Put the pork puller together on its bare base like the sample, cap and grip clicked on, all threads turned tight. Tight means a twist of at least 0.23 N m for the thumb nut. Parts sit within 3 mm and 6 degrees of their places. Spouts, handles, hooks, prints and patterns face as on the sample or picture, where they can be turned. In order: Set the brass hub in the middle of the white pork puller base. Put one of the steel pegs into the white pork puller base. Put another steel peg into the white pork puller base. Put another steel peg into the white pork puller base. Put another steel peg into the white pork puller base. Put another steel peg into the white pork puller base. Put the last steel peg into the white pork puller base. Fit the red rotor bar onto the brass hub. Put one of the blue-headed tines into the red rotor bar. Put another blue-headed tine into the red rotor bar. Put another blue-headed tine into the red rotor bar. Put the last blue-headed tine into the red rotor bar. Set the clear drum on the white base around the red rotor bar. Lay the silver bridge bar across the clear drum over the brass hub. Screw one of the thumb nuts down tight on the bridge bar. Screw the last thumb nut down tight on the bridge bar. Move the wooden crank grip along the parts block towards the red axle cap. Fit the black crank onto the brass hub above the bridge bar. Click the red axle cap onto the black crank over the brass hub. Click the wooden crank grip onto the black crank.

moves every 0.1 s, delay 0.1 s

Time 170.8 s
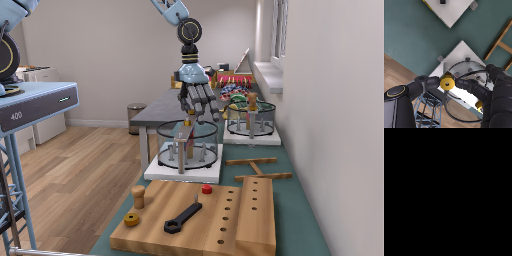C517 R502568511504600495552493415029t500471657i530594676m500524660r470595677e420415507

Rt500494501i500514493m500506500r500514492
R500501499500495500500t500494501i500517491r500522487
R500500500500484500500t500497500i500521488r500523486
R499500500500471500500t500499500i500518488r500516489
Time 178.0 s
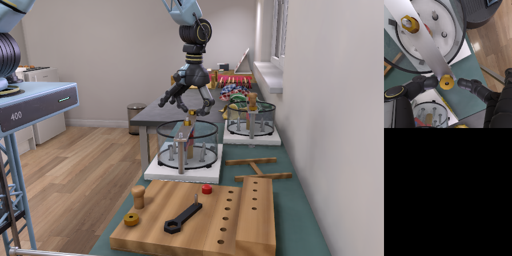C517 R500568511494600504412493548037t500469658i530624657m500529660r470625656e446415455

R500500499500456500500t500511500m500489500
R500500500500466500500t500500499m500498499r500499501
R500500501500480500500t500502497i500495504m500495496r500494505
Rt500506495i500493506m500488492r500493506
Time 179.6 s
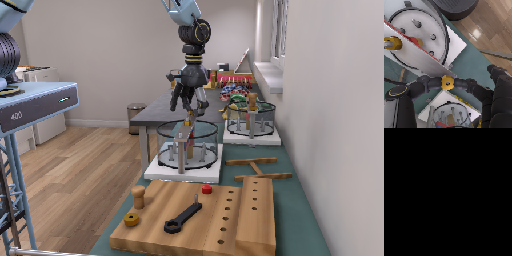C517 R501568511498600507470493595022t500476657i530596676m500521659r470598675e441412462

R500500501500549500500
R500500501500549500500
R500501500500548500500t500516492i500499500m500475486
R500501500500547500500
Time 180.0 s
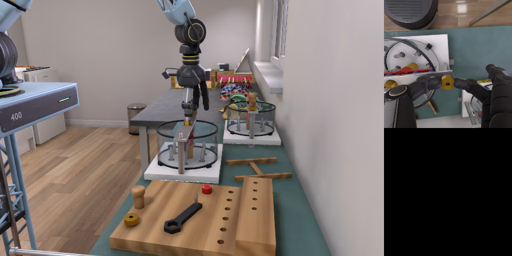C517 R501568511503600507543492590022t500476657i530595676m500521659r470595676e434410472

R500501500500547500500t500516493
R501501500499547500500
R501501499499547500500
R500501499500547500500
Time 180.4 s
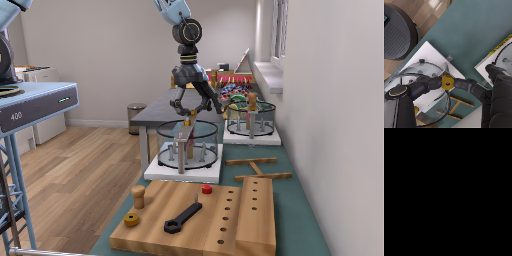C517 R501568511507600503592493539022t500476657i530594676m500521659r470595676e429409483

R500501499500547500500t500510496m500484493
R501501499499547500500t500502499m500496499e488505532
R501501499499547500500t500499500m500499500
R500501498500547500500m500500499
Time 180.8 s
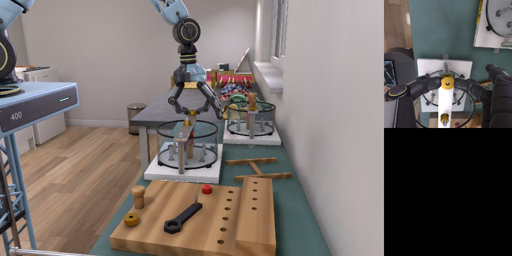C517 R501568511507600498595493469024t500474657i530594676m500522660r470595676e423411496

R500502498500547500500t500499500m500500499
R500502498500542500500m500501500
R500501499500534500500t500496500m500504500
R500501499499512500500t500493500i500514493m500508500r500513493
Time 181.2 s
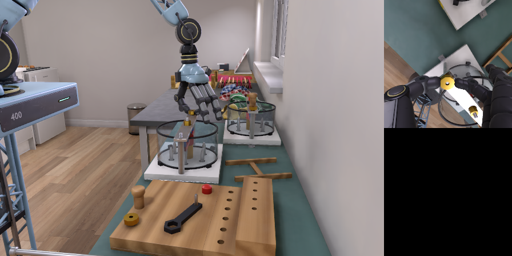C517 R501568511505600495558493419028t500472657i530594676m500524659r470595676e420414505

R501501499499486500500t500492501i500517491m500509500r500517491e501499497
R500500500500468500500i500517490m500505501r500517490
R500499500500458500500t500499501i500516489m500501501r500516489
R499499500500453500500i500514489r500513490
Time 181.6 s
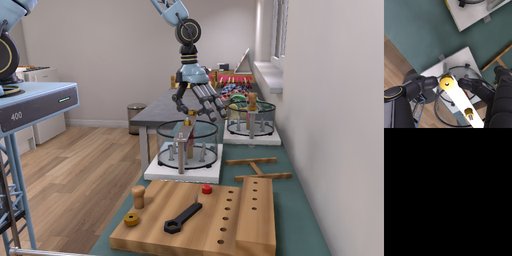C517 R502569511507600496585493448042t500466657i530613666m500531660r470613666e422412500

R500499501500452500500i500511491r500511492
R500499500501453500500t500501500
R500499500501453501500t500501500i500503497
R500499500500453500500i500502499r500501499
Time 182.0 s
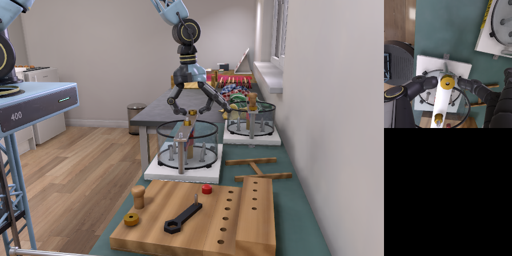C517 R502568511507600502598493518040t500467658i530623658m500530660r470624657e427410487

R499499500500454500500e511498476
R499500500500454500500
R500500500501453500500
R500500500501453500500
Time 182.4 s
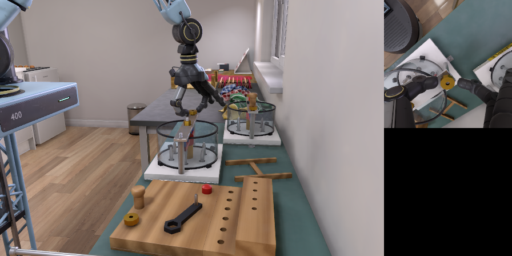C517 R501568512505600506562493578039t500467658i530625657m500530660r470625657e432409476

R499499500500453500500
R499500500500453500500
R500500500500454501500
R500500499500453501500e513506480
